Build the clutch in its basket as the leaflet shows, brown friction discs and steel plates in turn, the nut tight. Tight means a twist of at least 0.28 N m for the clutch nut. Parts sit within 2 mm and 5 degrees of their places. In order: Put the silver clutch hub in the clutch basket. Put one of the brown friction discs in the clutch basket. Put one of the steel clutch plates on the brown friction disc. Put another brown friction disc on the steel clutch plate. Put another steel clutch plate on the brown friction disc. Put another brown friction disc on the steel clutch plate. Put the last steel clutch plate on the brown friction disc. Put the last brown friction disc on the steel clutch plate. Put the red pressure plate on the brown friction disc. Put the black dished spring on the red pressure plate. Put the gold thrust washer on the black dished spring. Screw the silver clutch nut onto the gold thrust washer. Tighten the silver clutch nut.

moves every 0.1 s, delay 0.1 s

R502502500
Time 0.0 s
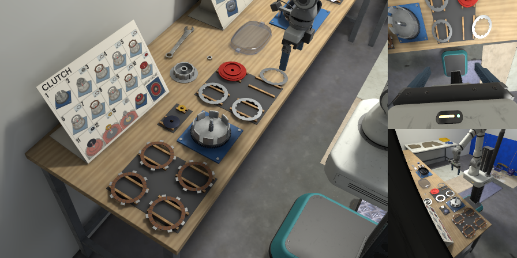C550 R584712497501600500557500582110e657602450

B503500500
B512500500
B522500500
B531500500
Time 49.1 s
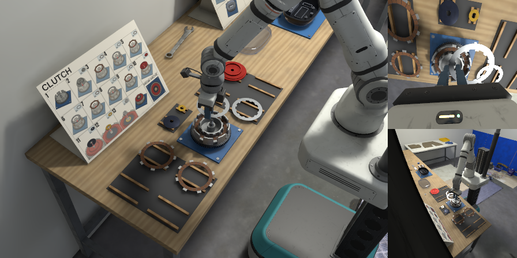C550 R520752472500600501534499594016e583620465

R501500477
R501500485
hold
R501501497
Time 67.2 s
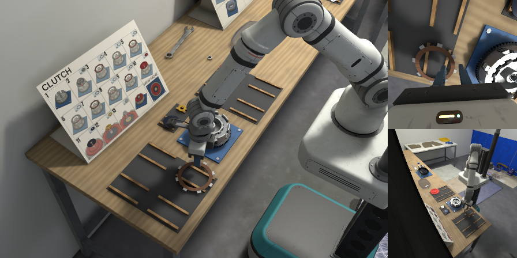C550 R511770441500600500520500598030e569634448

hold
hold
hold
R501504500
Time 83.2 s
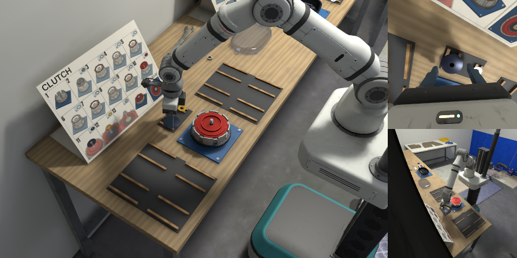C550 R490772486500600500513500599072e559645473

R499511499
R501507499
hold
R502501500
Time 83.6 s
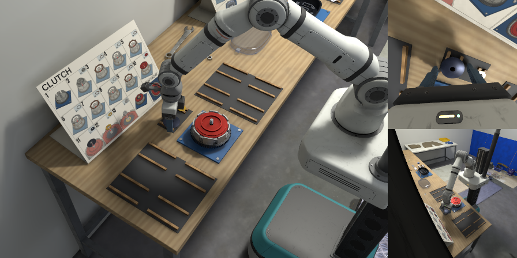C550 R489776486500600500513500599072e557648473

R502501500500500500460
R501500500500500500460
R501500500500500500460
hold
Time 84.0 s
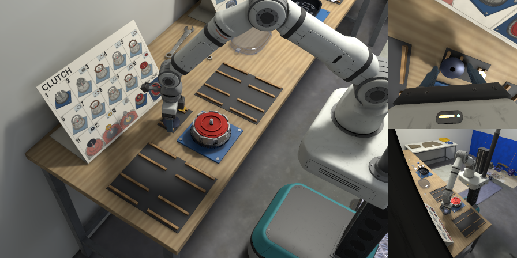C550 R489776485500600500513500599063e557648473

R502500501501499500460
R502500504501499500490
R503500504501500500490
R503500503501500500490
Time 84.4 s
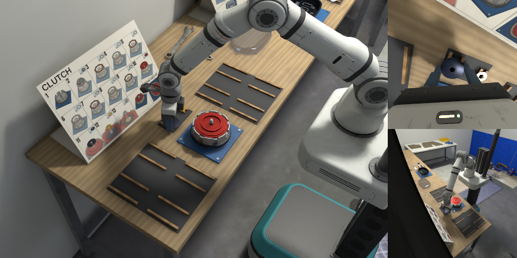C550 R488776485500600500513500599057e557648473

hold
hold
hold
hold
R504494503500498500500
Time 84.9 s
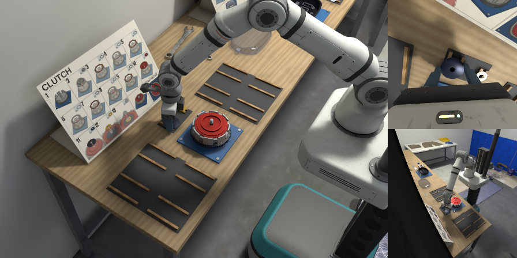C550 R488776485499600500513500599057e557648473

R504487503500496500500
R507475502501492499500
R509467497501489500500
R519463492500487500500
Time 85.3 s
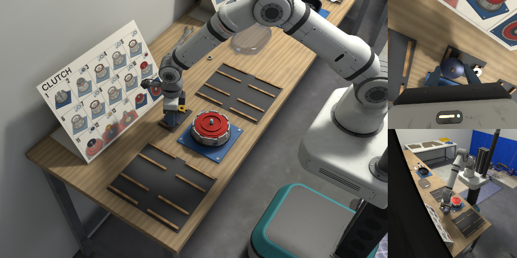C550 R490769486500600500505500600057e560645473

R531465489500486500500
R540472486500485500500
R545481483500484499500
R546490483500485499500
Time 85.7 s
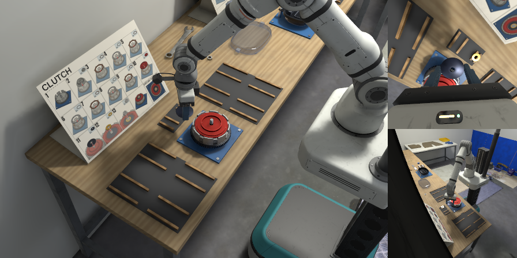C550 R502755480499600500484500599057e571631470

R543494485500487500500
R537496487500489500500
R530497489500491499500
R521499492500494499500
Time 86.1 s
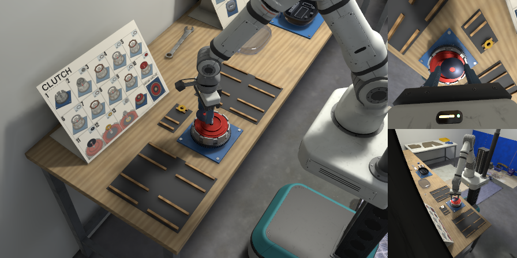C550 R519753474499600500466500594057e582622466

R514500495500496500500
R508500498
R504499499500499500500
hold
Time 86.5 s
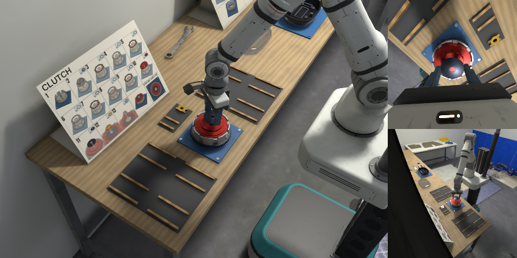C550 R523752472500600500461500592057e585619465

R501500500
R501501500
R501503500
R501505499
R501507499
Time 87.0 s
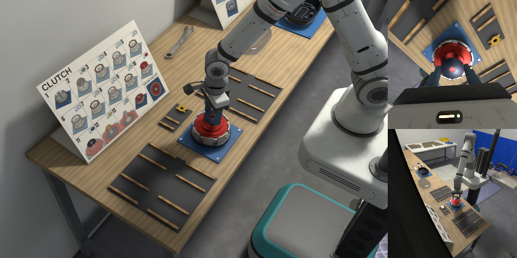C550 R523753472500600500461500592057e585619465

R501507500
R502507500
R502507500
R502507500
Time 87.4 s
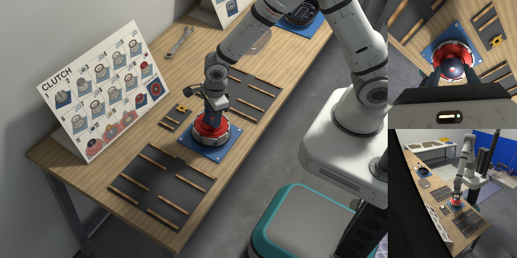C550 R523755472500600500461500592057e583621465

R501506500
R501506500
R502507500
R502505499
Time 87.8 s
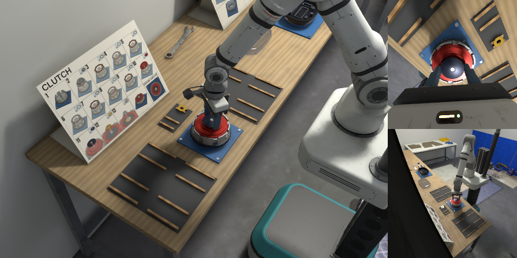C550 R523758472500600500461500592057e581622465

R502503499500500500511
hold
hold
hold
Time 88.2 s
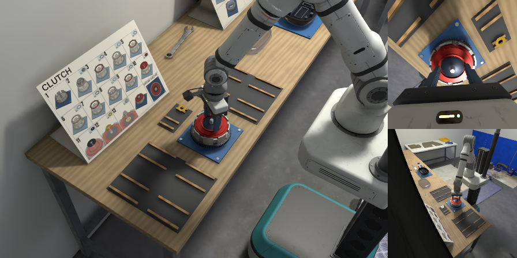C550 R523759472500600500461500592066e580623465

hold
hold
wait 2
R501495500501499500500
R500488503501498500500
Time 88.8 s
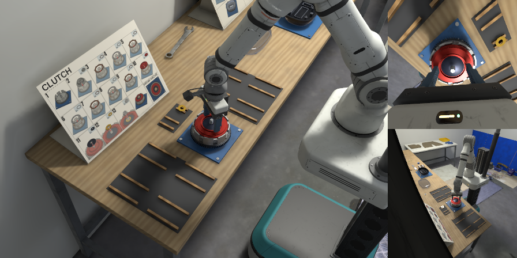C550 R523759472500600500461500592068e580623465

R495484511500496501500
R490484520500494501472
R488490523500494500500
R489495521500495500500
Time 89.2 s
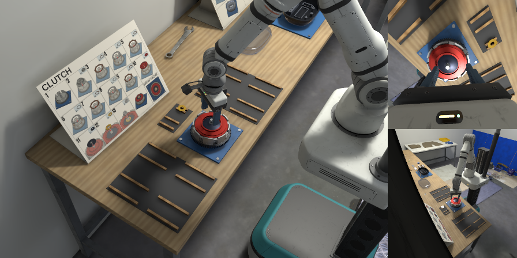C550 R521753476499600500456500590065e583621467

R492499515500496500500
R494500511500497500500
R493502513500497500500
R488505519501496500500
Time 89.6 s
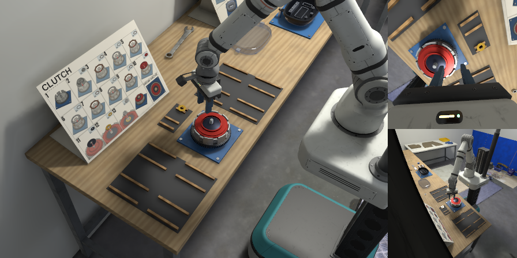C550 R517752483500600500450500587040e582622470

R482513525501493500500
R476520528500491500500
R474527527500491500500
R476529523500491501500
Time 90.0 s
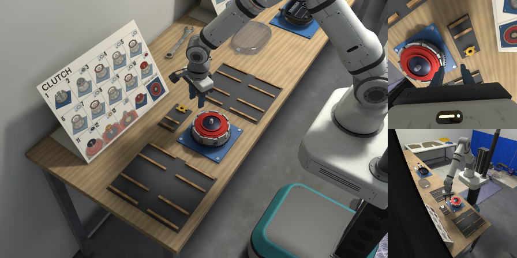C550 R509757493500600500443500582040e575628476

R480527516501492501500
R485522512501494501500
R490516507500496501500
R494511505500498501500
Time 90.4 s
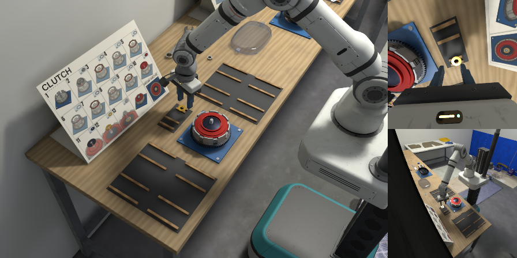C550 R500768501500600500434500575040e566639481

R498505502
R500502500
hold
hold
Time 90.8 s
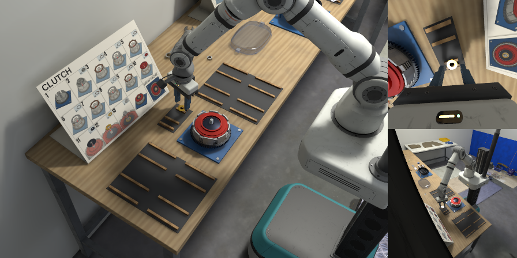C550 R498771503500600500432500574040e564642482

R501505499
R501509498500499500500
R501511498
R501509498500500500500
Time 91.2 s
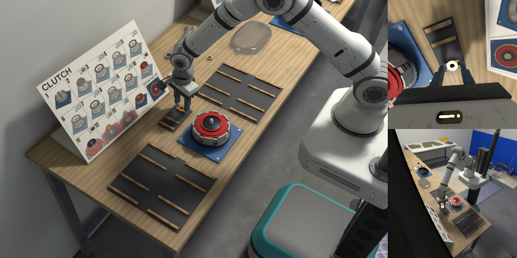C550 R498773502500600500432500573040e563643482

R501506499
R501504499
R501502500
R501502500500500500460
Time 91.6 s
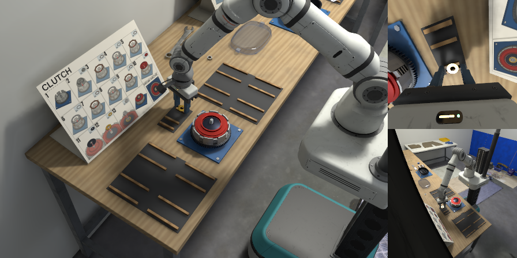C550 R498775502500600500432500573040e562645483

hold
hold
hold
hold
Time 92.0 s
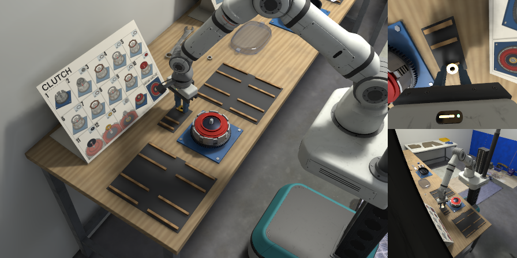C550 R498775502500600500432500573029e561645483

hold
R502496500500498501500
R502488499500495501500
R505476496500491500500
R509467491501488500500
